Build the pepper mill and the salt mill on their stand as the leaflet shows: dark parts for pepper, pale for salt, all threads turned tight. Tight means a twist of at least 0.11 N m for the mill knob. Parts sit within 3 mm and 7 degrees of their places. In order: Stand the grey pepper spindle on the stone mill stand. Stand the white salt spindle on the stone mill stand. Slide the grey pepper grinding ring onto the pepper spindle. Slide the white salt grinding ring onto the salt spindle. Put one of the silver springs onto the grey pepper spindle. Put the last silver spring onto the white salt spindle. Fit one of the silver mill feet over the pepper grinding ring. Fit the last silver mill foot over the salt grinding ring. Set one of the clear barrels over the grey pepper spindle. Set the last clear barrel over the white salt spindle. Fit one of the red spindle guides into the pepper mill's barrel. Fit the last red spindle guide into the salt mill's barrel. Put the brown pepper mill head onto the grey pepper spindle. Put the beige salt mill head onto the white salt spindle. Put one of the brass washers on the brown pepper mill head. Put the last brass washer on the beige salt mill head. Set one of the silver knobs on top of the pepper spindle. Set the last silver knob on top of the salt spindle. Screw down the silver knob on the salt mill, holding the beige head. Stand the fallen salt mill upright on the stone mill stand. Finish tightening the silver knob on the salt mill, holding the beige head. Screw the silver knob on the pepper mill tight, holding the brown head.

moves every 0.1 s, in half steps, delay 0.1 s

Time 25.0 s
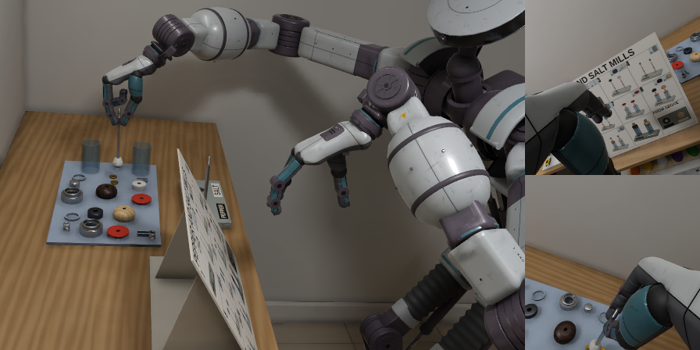C525 R433662647502597476401499489000t522548652i526569654m509555580e535617747 L544644530499600500595501532119t522514652i530370654m506370654e627648457

R612516509499468497500e560506559
R613514507499468497500e560502555
R614516510499468497500
R612514509499470497500
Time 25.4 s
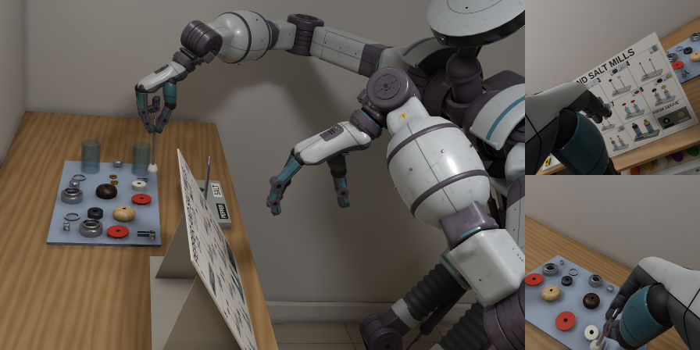C525 R455665648507597477405499468000t522548652i526569654m509555579e547618759 L544644530499600500595501532119t522514652i530370654m506370654e627648457

R603514509499474497500t503515495m500501499
R591512506499478497500
R572510505499484497500
R552508504499490497500
